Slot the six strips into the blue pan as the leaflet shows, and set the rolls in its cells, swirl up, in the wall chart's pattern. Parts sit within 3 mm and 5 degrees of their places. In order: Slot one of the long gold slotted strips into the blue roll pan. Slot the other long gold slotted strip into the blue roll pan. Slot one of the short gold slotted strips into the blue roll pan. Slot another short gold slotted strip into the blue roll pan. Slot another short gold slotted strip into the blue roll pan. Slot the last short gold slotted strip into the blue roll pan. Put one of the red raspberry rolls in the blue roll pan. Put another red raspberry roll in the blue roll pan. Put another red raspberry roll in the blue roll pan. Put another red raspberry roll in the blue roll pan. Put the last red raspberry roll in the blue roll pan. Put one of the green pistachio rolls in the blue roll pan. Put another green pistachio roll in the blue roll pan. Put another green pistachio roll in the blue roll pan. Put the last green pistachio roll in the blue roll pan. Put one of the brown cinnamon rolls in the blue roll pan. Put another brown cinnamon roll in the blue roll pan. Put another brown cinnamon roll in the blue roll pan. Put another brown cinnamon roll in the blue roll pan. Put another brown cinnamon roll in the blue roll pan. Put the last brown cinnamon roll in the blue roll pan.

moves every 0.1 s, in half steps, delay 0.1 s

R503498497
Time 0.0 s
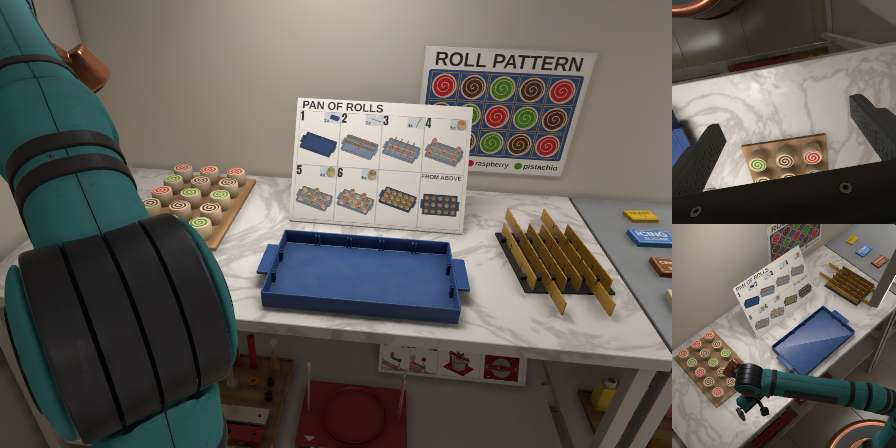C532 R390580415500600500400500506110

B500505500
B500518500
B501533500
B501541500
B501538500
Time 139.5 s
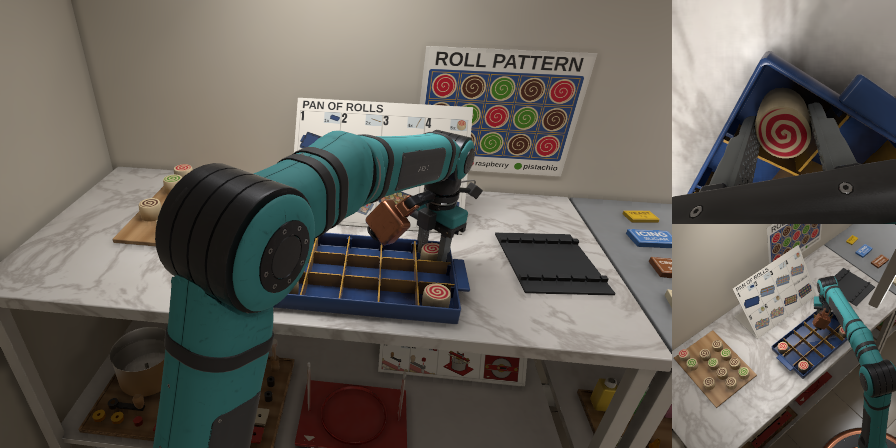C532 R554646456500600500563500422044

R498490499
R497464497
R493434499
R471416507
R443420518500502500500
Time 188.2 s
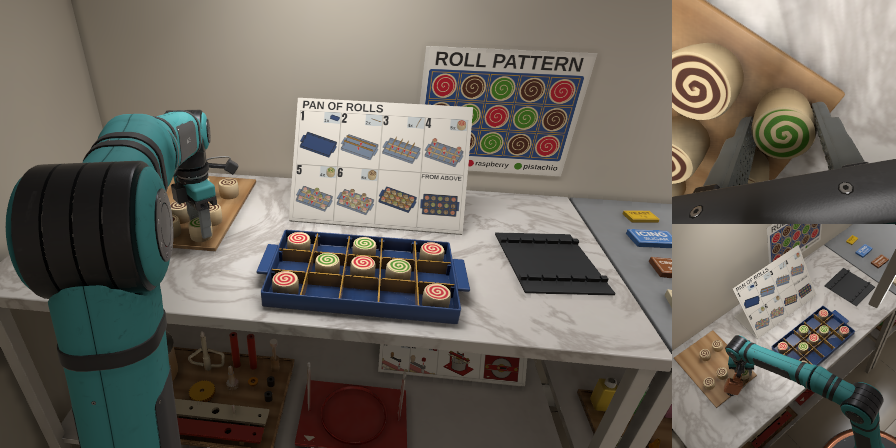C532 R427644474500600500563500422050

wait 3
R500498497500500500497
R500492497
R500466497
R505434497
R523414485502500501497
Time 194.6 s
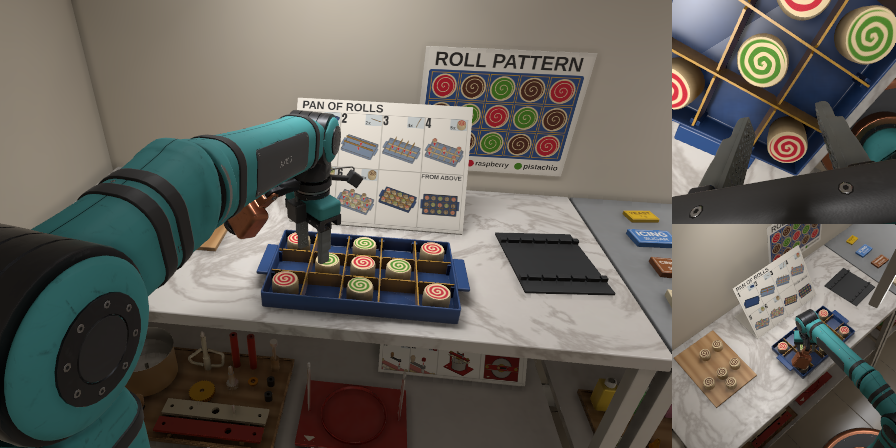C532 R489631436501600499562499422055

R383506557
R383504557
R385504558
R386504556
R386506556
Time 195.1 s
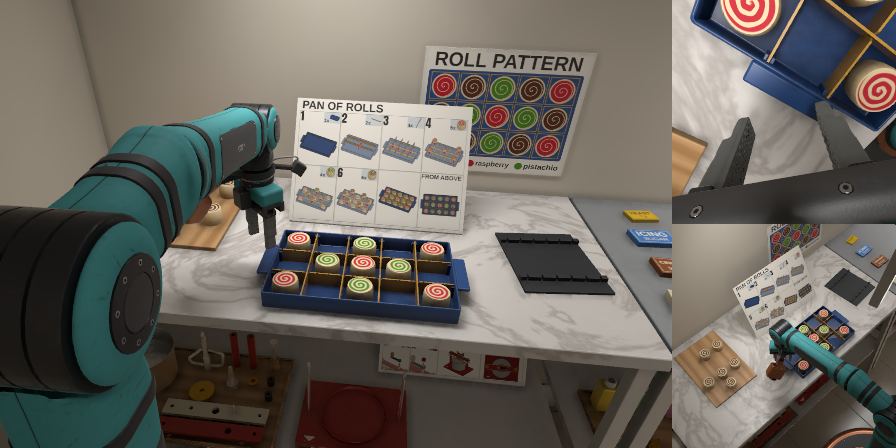C532 R463632449501600499562499422055

R385504558
R385504558
R385504558
R386504556
R386506556
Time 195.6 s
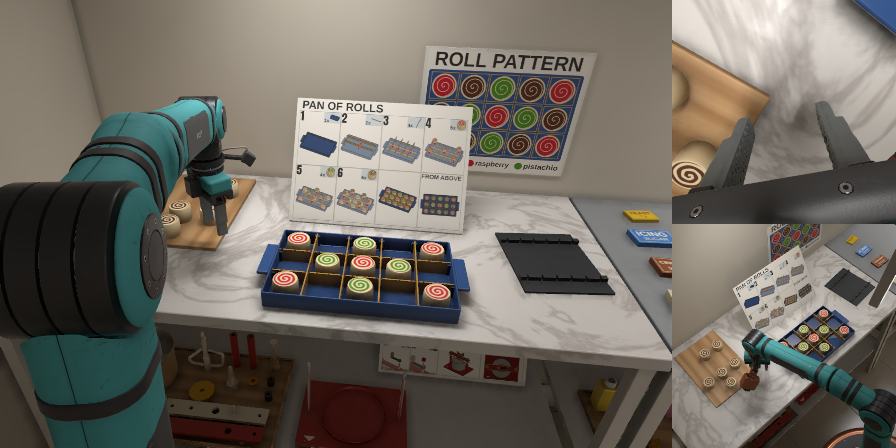C532 R436633462501600499562499422055

R386504559
R389504556
R402504549
R423502537
R455500523
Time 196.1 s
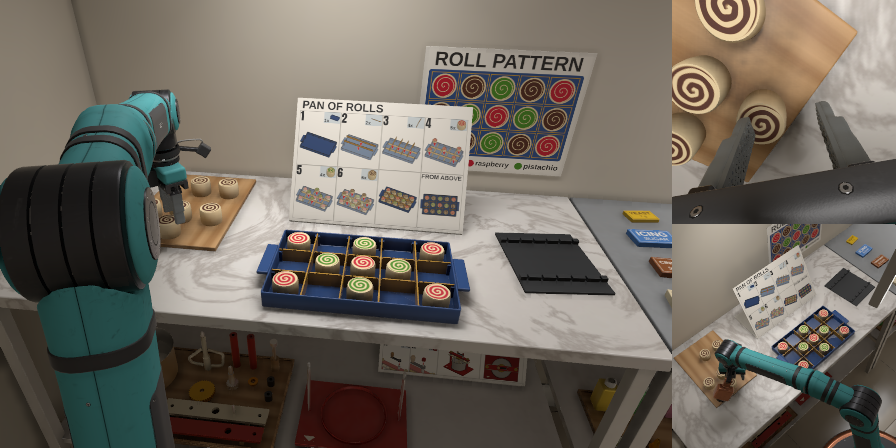C532 R412634474501600499562499422055

R481500510
hold
hold
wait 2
R504496498
R505496497
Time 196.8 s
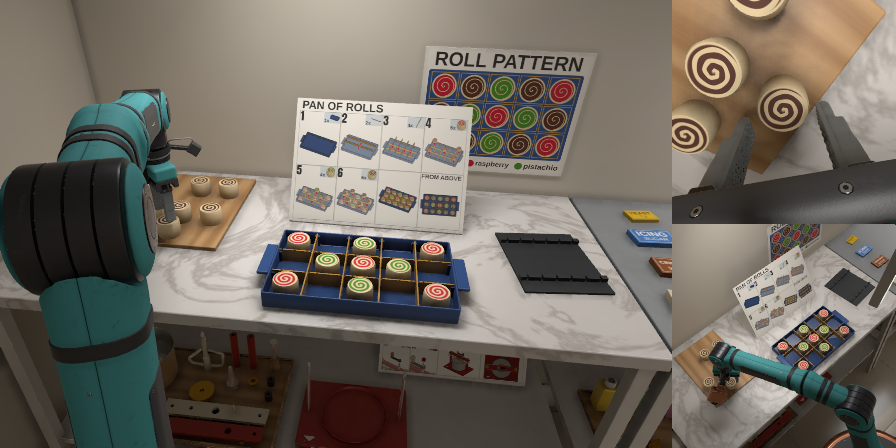C532 R407635476500600500562500422055

hold
R503498497
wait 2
R502502501
R502508501
R502522501
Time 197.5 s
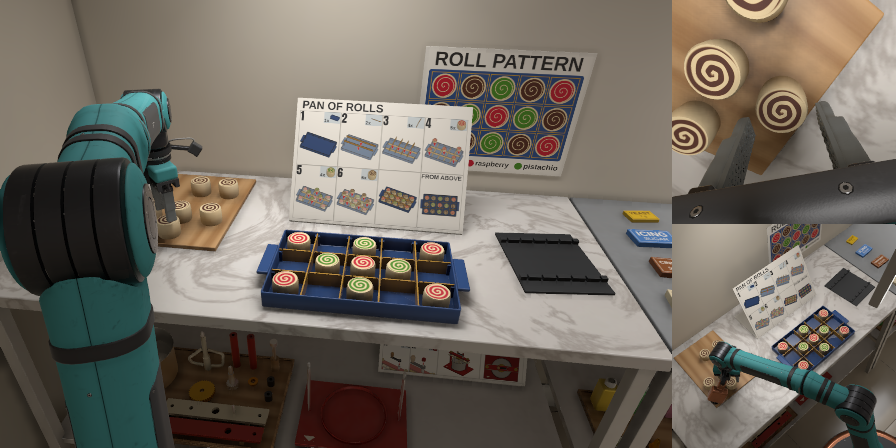C532 R408635476500600500562500422055

R501534498
R501540498
R501536498
R501524498
hold
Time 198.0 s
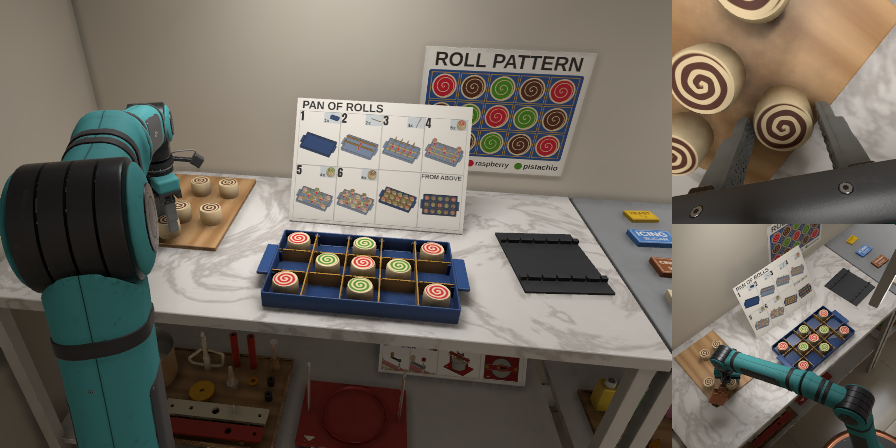C532 R408642476500600500562499422055

hold
hold
R501498498502498501497
hold
R501498498500500500497
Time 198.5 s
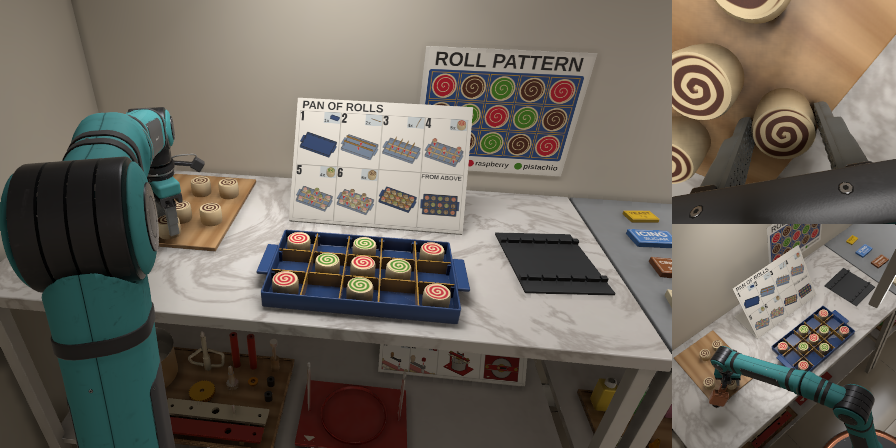C532 R408644476500600500563500422052

R501498498
R501498498500500500497
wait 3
R501498498500500500497
R501492498
R501466498
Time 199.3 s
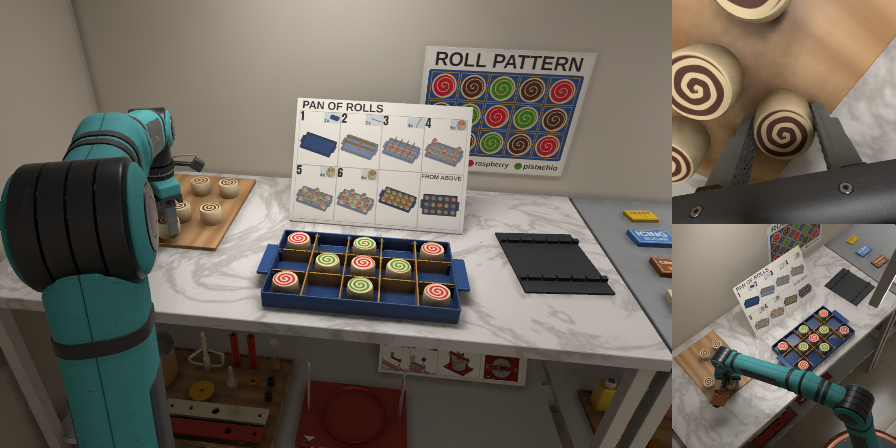C532 R408644476500600500563500422048

R507434495
R524414483500500500497
R548416470
R577444454
R597472442
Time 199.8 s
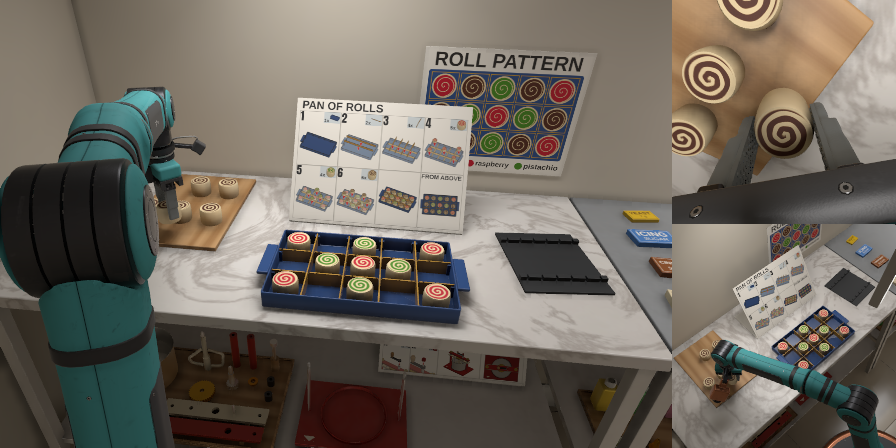C532 R411632474500600500563500422046

R609492434
R610496433500500500497
R610498433
R609498434
R609498434
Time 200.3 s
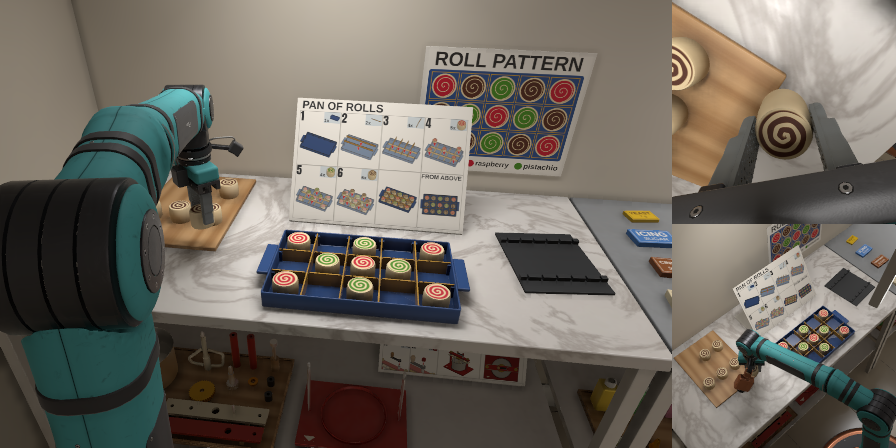C532 R435628461499600500563500422044

R609498434
R610498433
R610498433500502497497
R610498433
R610498433
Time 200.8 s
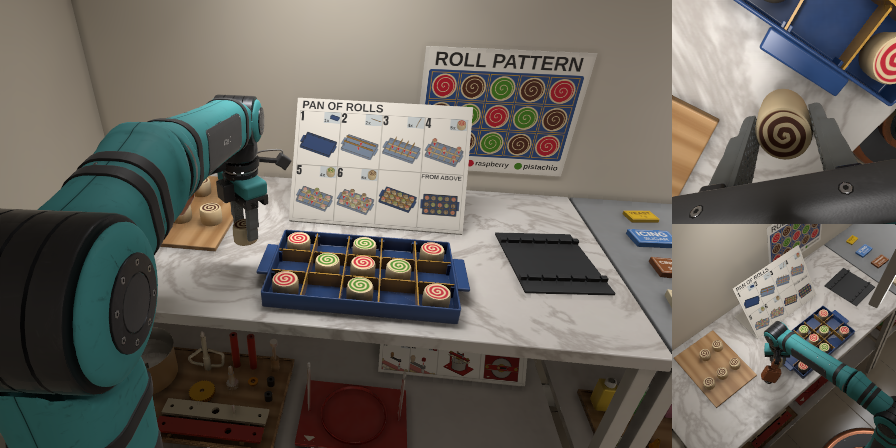C532 R460628447499600500563501422043

R610496433
R609498434
R609500434
R603504438
R579520451
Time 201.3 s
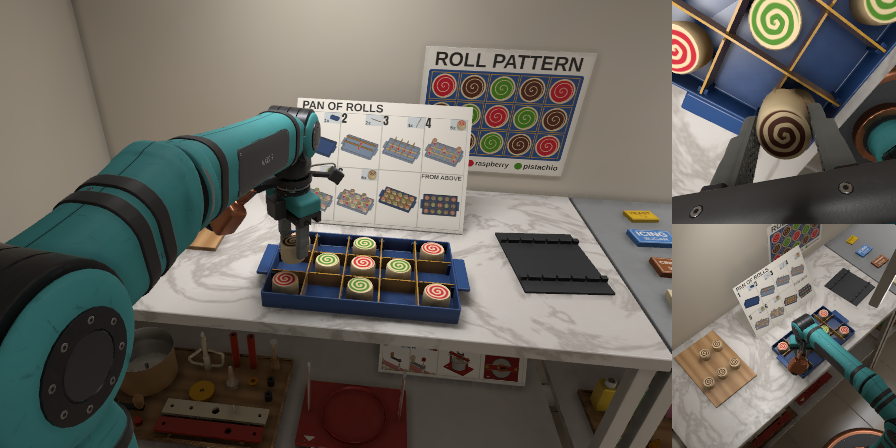C532 R485629432500600500563501422043

R552534468
R526530485
R511514493
R500500497500500500500
hold
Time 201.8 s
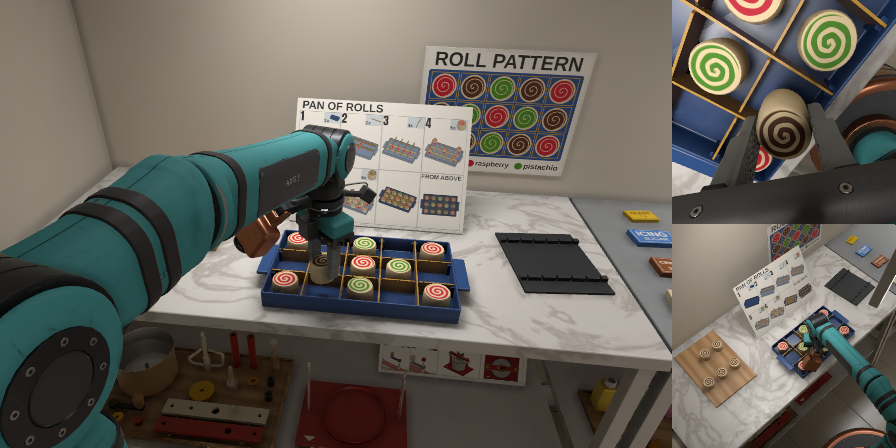C532 R497634426500600500563500422042

R498498499
hold
hold
hold
R497498497
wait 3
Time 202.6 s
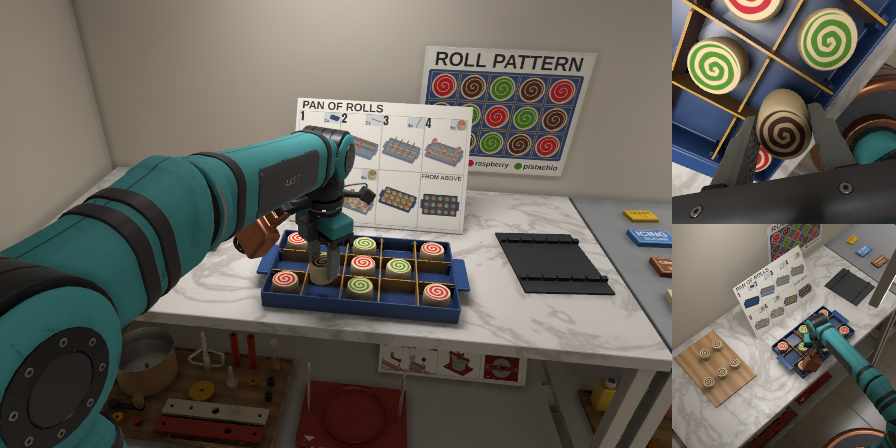C532 R497634426500600500562500422042

R498518499
R500538500
R500554500
R498552499
R498540499
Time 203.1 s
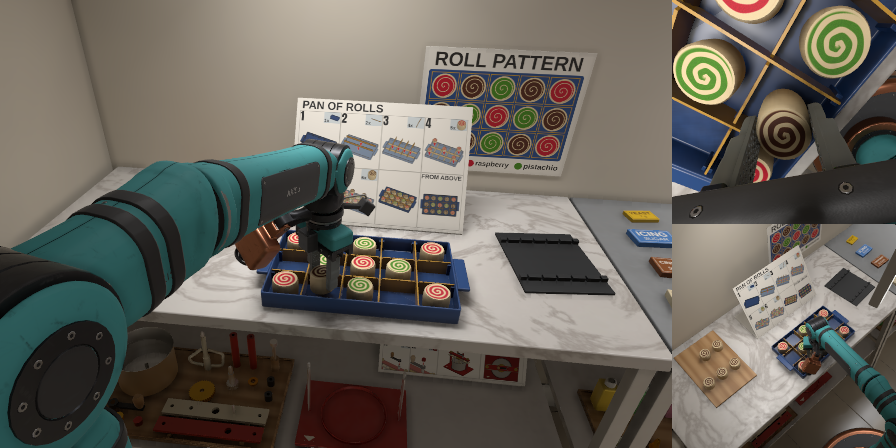C532 R497641426500600500562500422042

R500526497
R500512497
hold
hold
R498498499500500500513
hold
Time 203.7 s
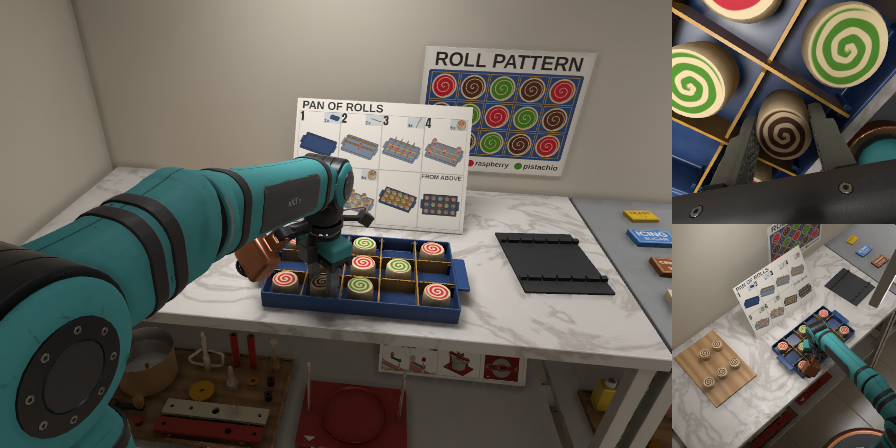C532 R497646426500600500562500422042

hold
R498492499
R498468499
R497440500
R481418510
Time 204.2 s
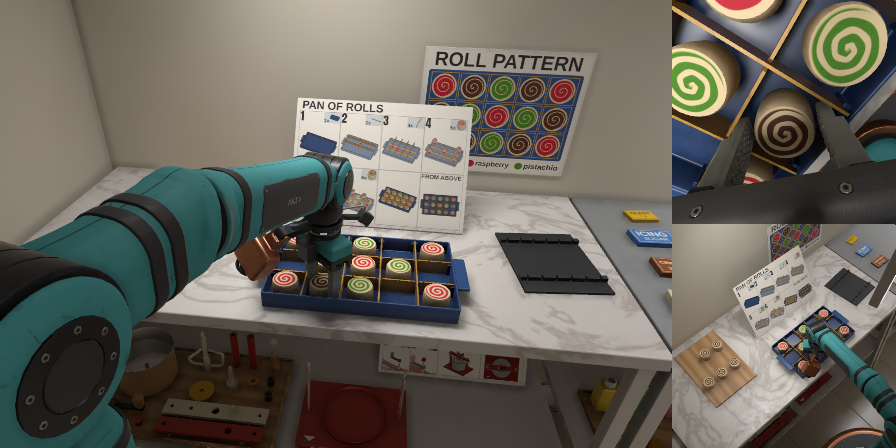C532 R497645426500600500562500422056

R460418524
R432444545
R412474560
R400498568
R396504570
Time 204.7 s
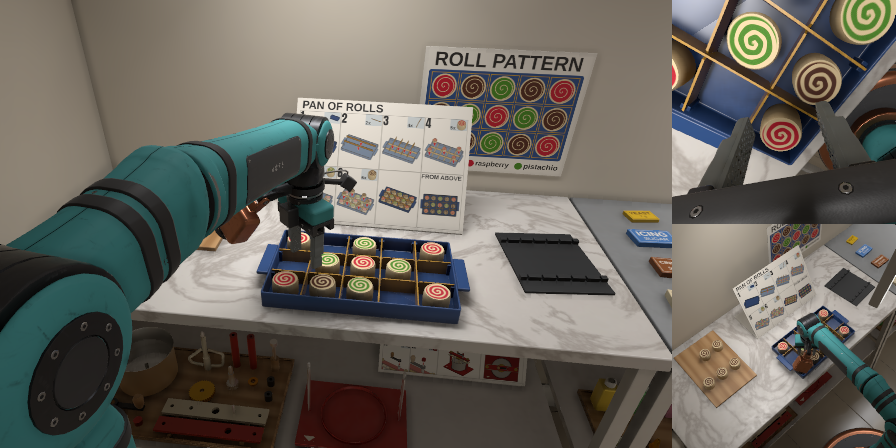C532 R486631433500600500562500422056

R396504570
R394502568
R396504570
R396504570
R396504570
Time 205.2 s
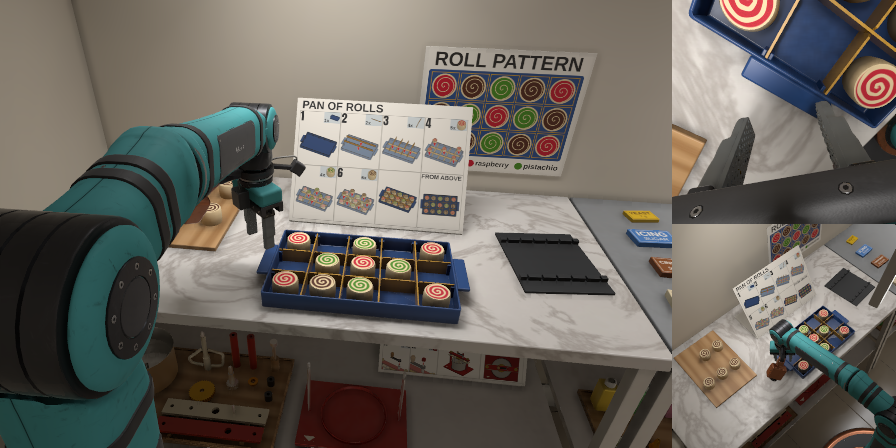C532 R462631448501600500562499422056

R396504570
R396504570
R396506570
R396504570
R396502570
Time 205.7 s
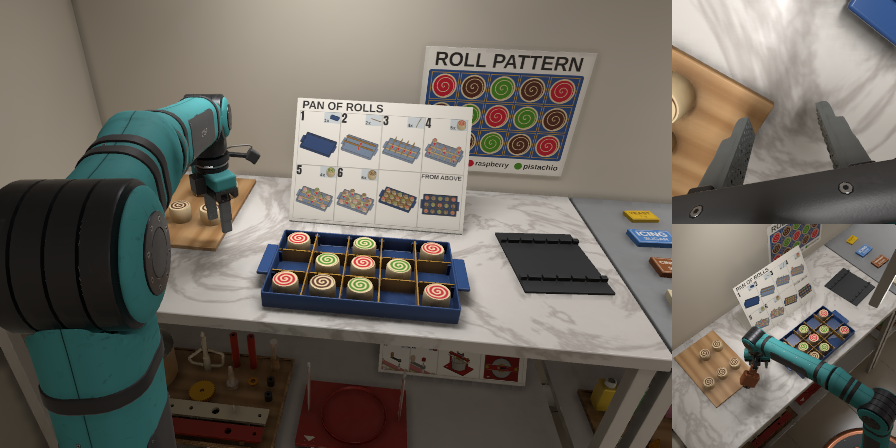C532 R439633464501600500562499422056

R396504570
R397504571
R397504571
R397504571
R397504568
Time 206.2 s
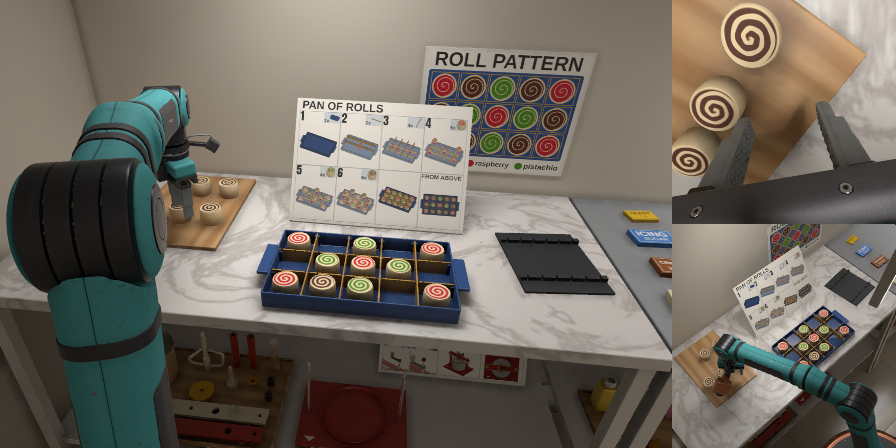C532 R415634480501600500562499422056

R401502566
R413502558
R432500545
R460500527
hold
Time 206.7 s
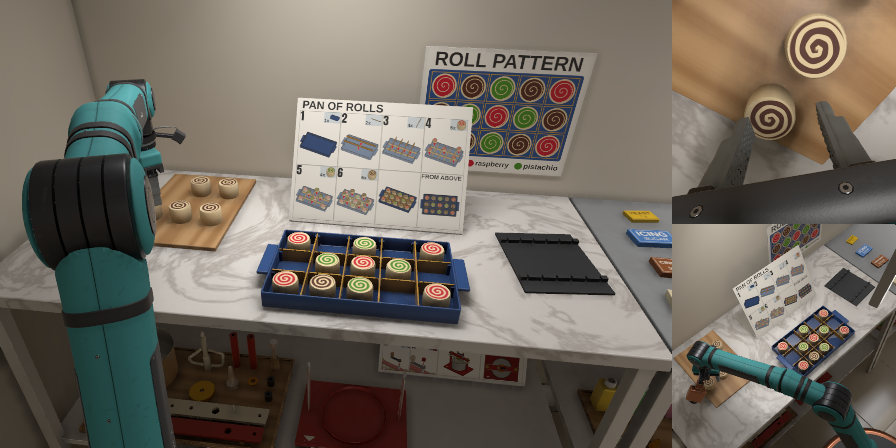C532 R393635494501600500562499422056

hold
hold
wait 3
R503496497
R504494498
hold
